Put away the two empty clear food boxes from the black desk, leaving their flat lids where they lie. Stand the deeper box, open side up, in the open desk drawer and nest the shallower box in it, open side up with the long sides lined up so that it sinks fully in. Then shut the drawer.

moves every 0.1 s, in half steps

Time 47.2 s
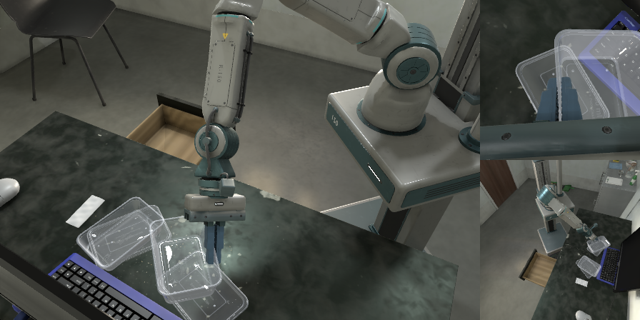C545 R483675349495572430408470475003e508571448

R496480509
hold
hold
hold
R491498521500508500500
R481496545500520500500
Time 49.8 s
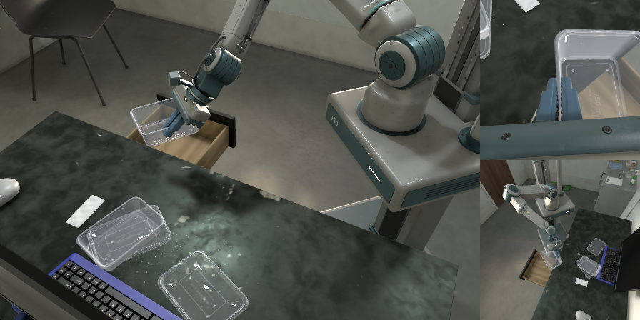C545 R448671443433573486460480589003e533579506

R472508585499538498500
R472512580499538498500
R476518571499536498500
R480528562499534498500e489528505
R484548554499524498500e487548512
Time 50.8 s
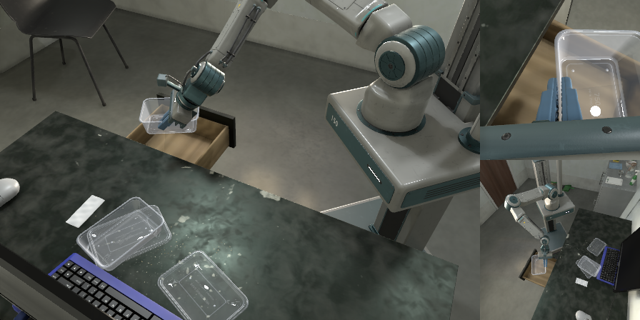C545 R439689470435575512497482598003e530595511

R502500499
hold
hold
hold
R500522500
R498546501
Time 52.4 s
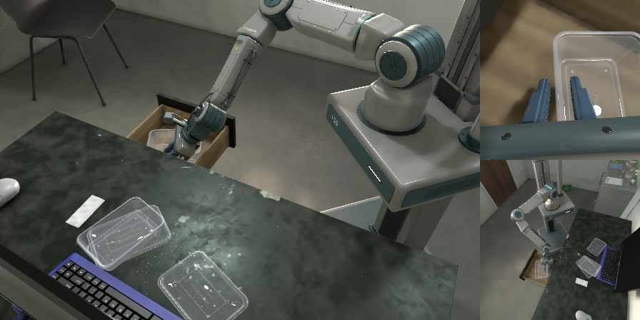C545 R438721471435575512497482598024e526622511

hold
hold
hold
R499474498
R500444494500498500500
R501420489500492500500e510434507
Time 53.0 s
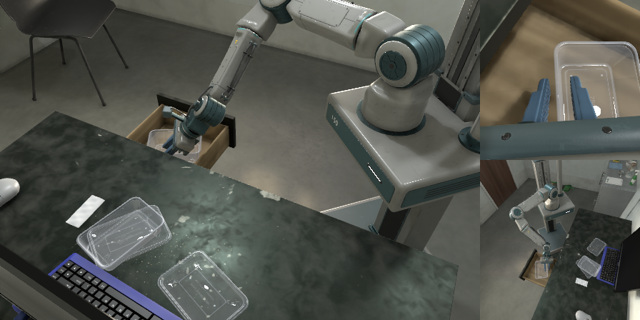C545 R438713470434575511496482598023e525617511

R502406483500488500516e514424506
R500398479499484502500
R500400471499480502500
R502410456501478502500e513416488
R504420439501476502500e507430481
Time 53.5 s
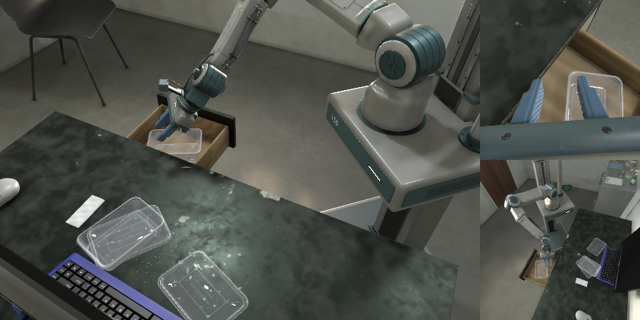C545 R438689463432574501481482597039e529594511

R505438420499476502500e494448472
R505456405498478501500e480466464
R505472397498480501500e471484462
R506482395499480502500e466494460
R508486394499482502500e466498460
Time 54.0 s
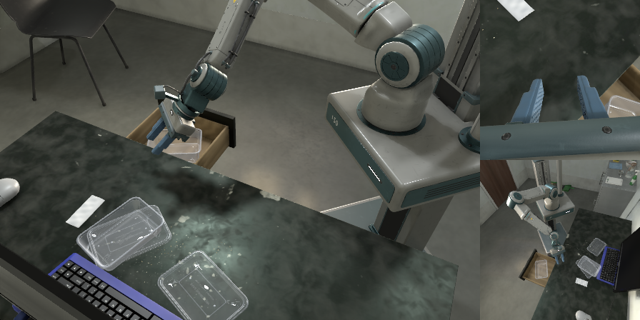C545 R440678434433572485461482590039e524586502

R508488394501484502500e463502456
R508490394501482502500e462504452
R508492394498482501500e463504450
R508494394498480501500e465506449
R508494394499476502500e467508447
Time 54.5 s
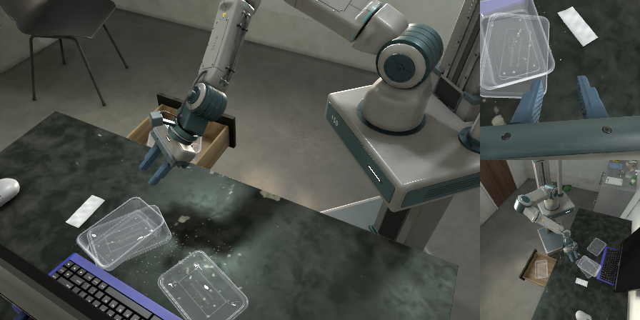C545 R441675405435571473446482582039e514587488

R510496393499476502500e468508445
R510496393499476502500e469508442
R509498396499478502500e471508440
R507498405499482502500e473510441
R506498426501486502500e481508453
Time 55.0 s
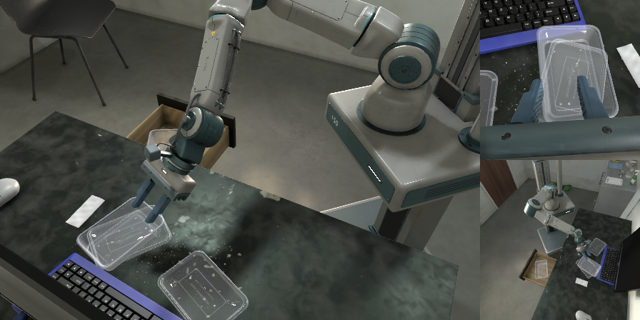C545 R443675377441570460431481570039e505589472

R505498449500490500500
R504500476498494501500
R502500493
hold
hold
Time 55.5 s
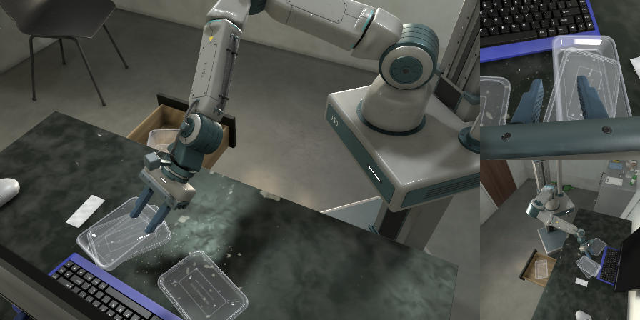C545 R443675372442569458429481567039e504590468

R489520491502500499490
R478542481502498499500
R472552475502498501500
R475550478
R482542480
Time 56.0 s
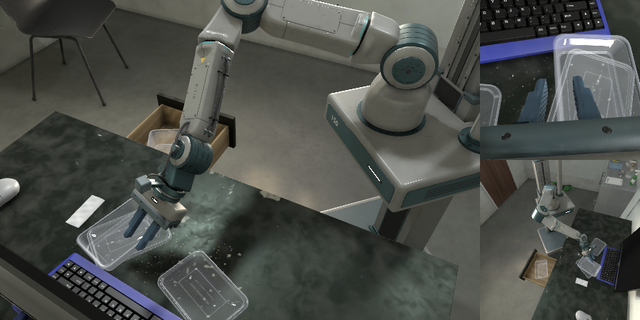C545 R438686367442570458428480566029e500598462

R487534485e489536484
R493516491e495522495
R498504499
R499498502500500500500
R501500502500500500470
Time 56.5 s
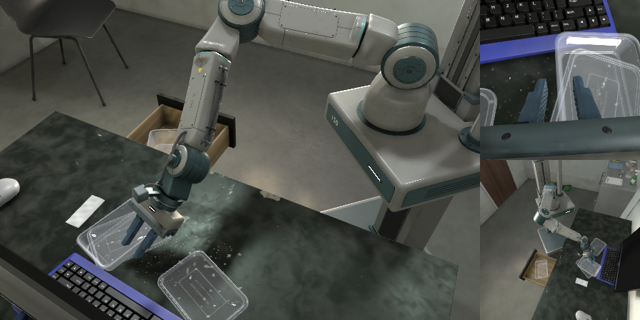C545 R436689366442570458428480566029e498603460

R500500500
hold
hold
R500496500
R501474502
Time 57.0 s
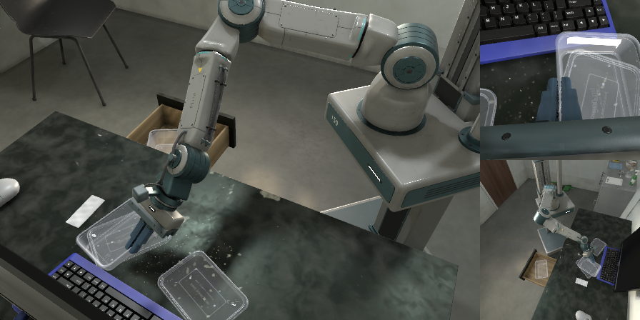C545 R436688366442570458428480566003e498602460

R500450506
R500444515
R501452520e515456517
R500472516e510476514
Re504492505
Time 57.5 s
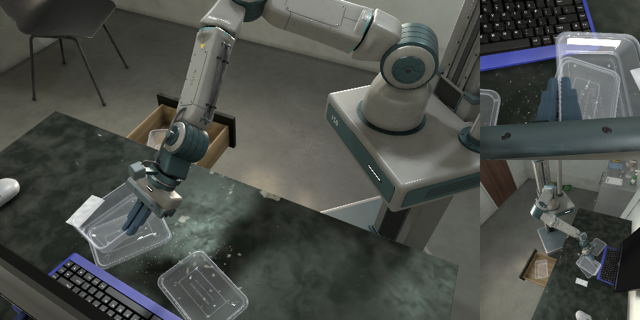C545 R437677369442570458428480566003e502591462

hold
hold
R500498529500506500500
R501496562502514499500
R500492591502520499500e521492561
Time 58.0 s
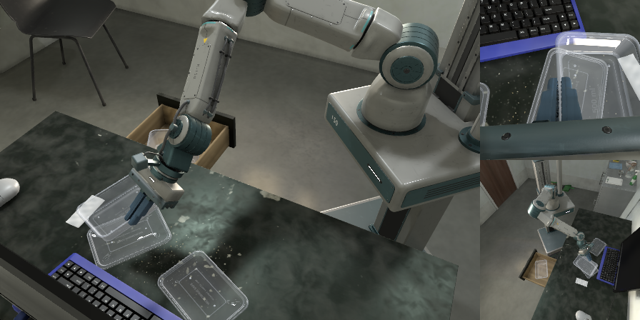C545 R437677376440570461431480570003e503590466

R499492608500526500500
R499494616500528500500
R499494616502530499500e530490564
R501496616502532499500
R501498616502532499500
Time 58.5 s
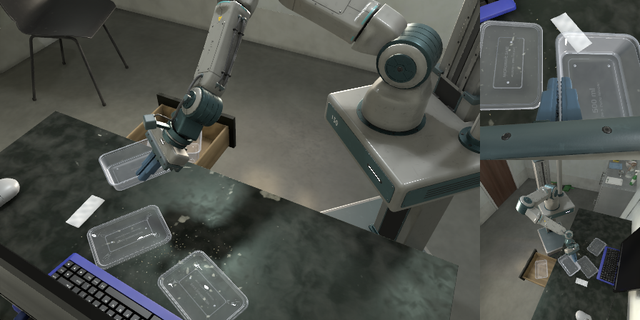C545 R437675410432570481455480587003e512588485

R501498616502526501500e538490556
R500500614501522502500e541494559
R501502616500522500500e542494555
R500504614502522499500e541494549
R501506616502524499500e539498545
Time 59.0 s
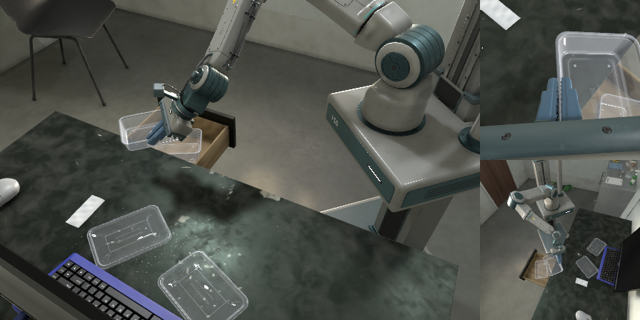C545 R438676442429570497475478594003e523585500

R503510615500526500500e539502545
R502524613500530500500e529516538
R502540605502530499500e517532533
R502566581502520499500e506554529
R501588556502510501500e499574527
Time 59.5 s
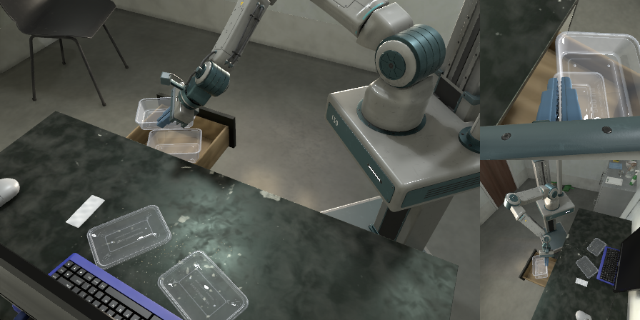C545 R439687468430570513496478598003e530592510

R500600529e491590519
R501600510500500500500e489588511
R502580501e491570505
R502556499
R502528499
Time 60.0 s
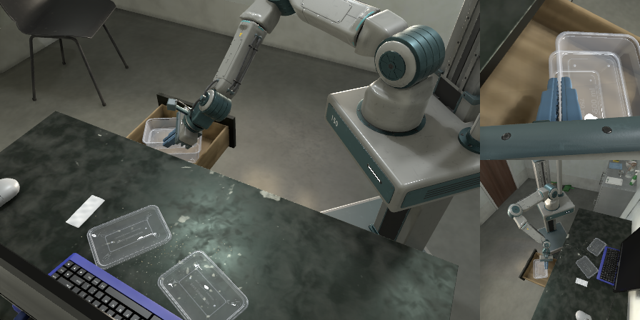C545 R439709471430570514497478597003e528612513

R499508498
hold
hold
R500508500496502501500
R500516500492502500500
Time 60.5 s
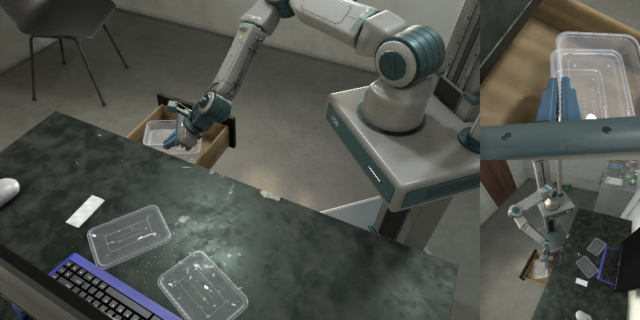C545 R439709471430570513498479598003e527614513

R500520500
R499522498
R499522498
R502520499500500500517
hold
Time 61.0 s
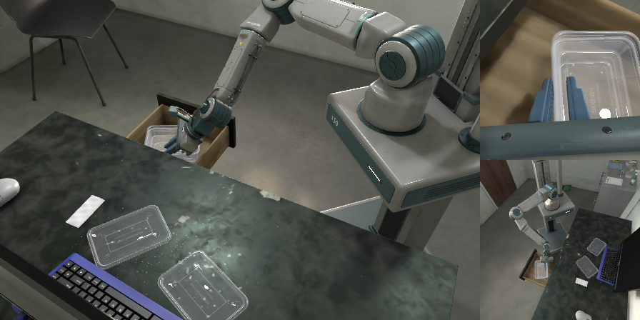C545 R439715471430570512498481598020e527618513

R500506500
hold
R500498500
R499478498
R499456496e502468501
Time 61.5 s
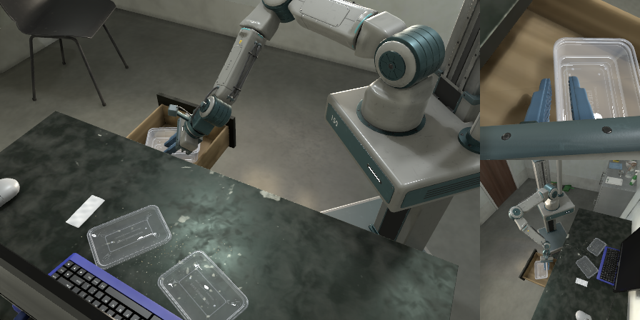C545 R439712470430570512498481598020e527617513

R501464496
hold
hold
hold
R509488518498496501480
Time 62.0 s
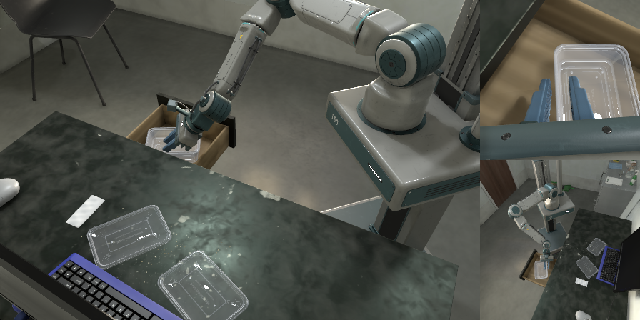C545 R440709470430571511497482598020e528614513

R518476541496490499500
R528464563494484500500
R532458572493480498500e574446544
R536462579493480498500e588462548
R538468583491480498500e592478547
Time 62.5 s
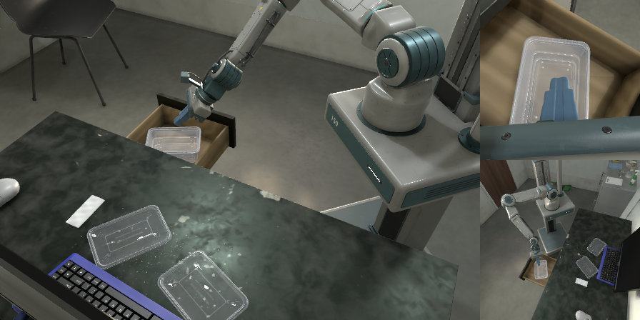C545 R448700489431572497482487597000e545603524

R539478587491478498500e583478537
R539488587492478500500e562470520
R539496587492480500500e534456503
R539500587494480500500e510452491
R537510581493478498500e492464486
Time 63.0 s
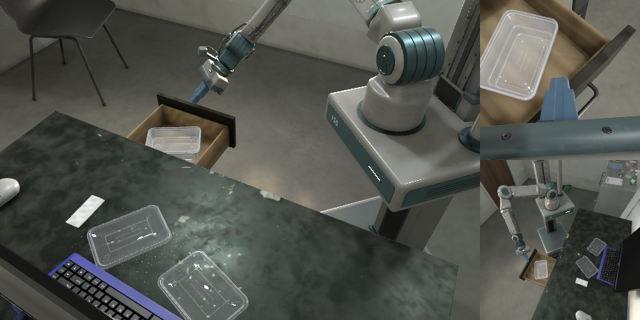C545 R460698512434572478463494592000e559593528

R532524570491478498500e478490487
R520546542491480498500e472524495
R508562514494484500500e466546499
R502560499496486499500e463546496
R501544496498490499500
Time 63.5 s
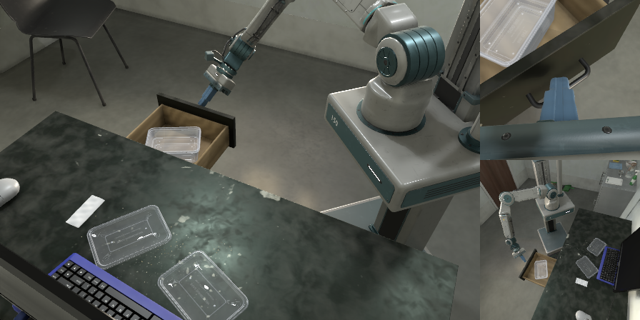C545 R464711520440571463448500585000e552599526

R501522498
R499506498
R500500500
hold
R499500498
R492502488
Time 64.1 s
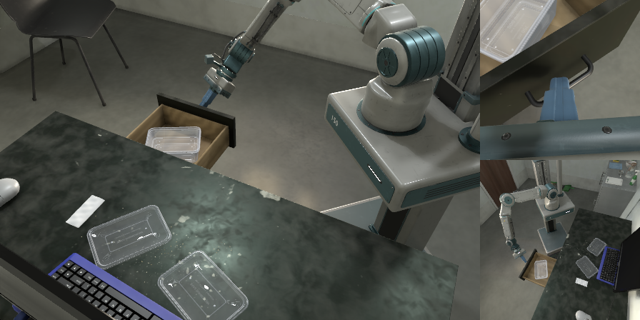C545 R463713519440571463447500585000e550601526

R485504475
R479502462500498500500
R474500451
R464500431
R458500416
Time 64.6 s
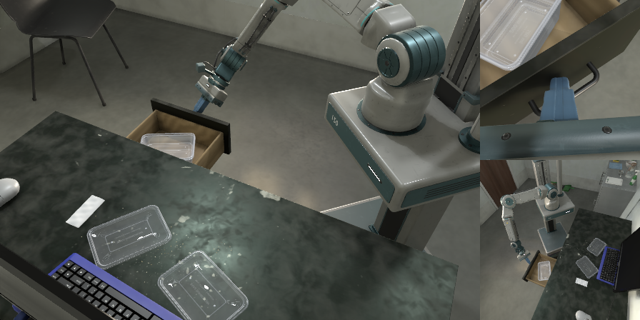C545 R456713506440571462447500585000e546602524

R456500408
R455500407
R456500408
R456500408
R458498408
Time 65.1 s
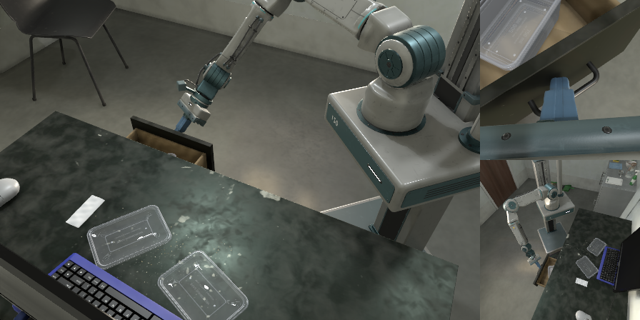C545 R443713483440571463447499585000e537606519

R458498410
R464498421
R469500434
R476500442
R478500450
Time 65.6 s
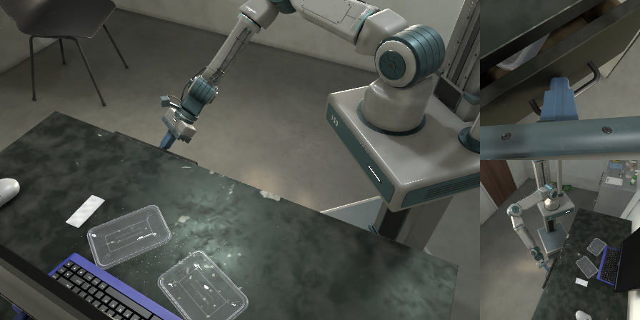C545 R434713465440571463447499585000e528611514

R482500459
R487500468
R492500477
R493500481
R496500485
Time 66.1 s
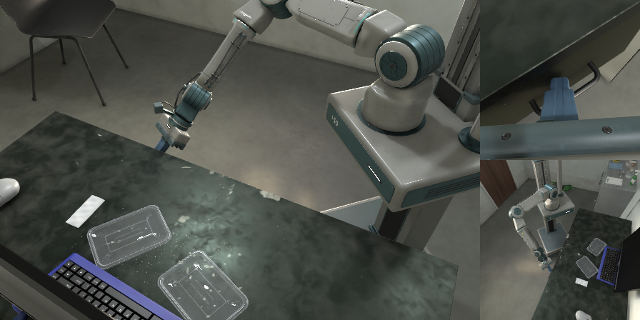C545 R431713459440571463447500585000e525613510

R496500487
R497500490
R498500492
R500500492
hold
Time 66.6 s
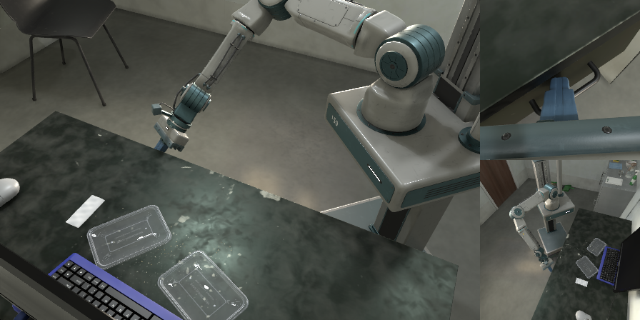C545 R430713457440570463447500585000e524614510

R500500492
R498500492
R498500492499498498500
R500500494
hold
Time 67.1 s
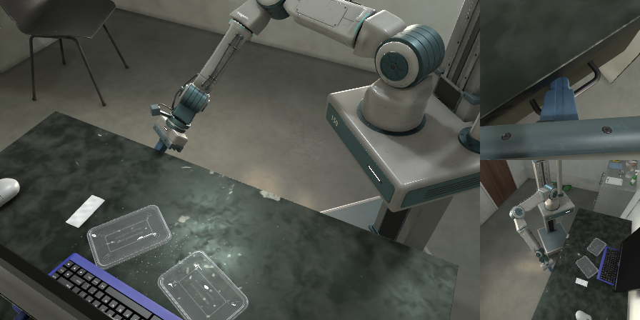C545 R430713456440571462447500585000e523613508

hold
R511488516
R521474540
R530460562
R533454566500500500540
R528462555500500500540
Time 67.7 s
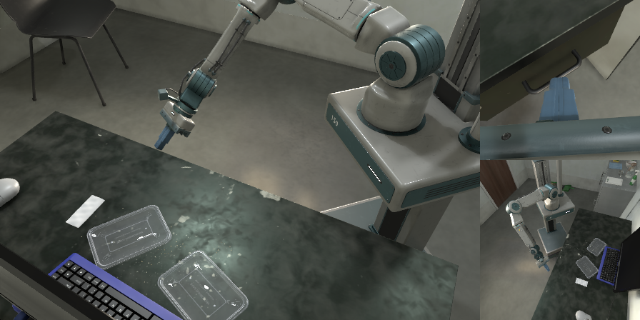C545 R436706467441571462446500584012e529602512

R519472538500500500540
R509486518500500500539
hold
R500500500
hold
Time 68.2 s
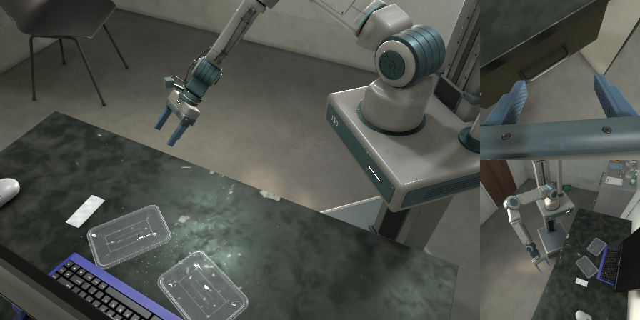C545 R438702472440571462446500584079e532597513

hold
hold
hold
hold
hold
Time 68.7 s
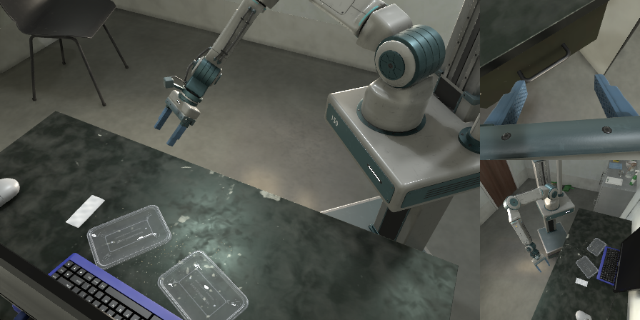C545 R438702472440571462446500584079e532597513

hold
hold
hold
hold
hold
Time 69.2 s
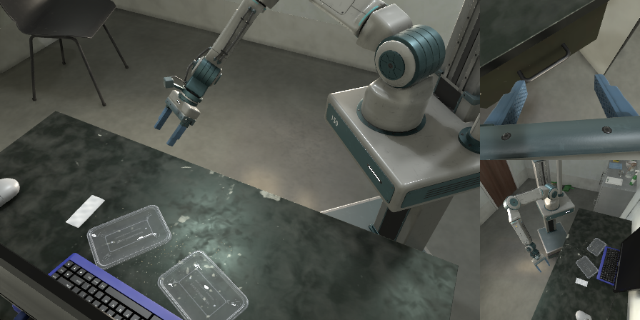C545 R438702472440571462446500584079e532597513

done
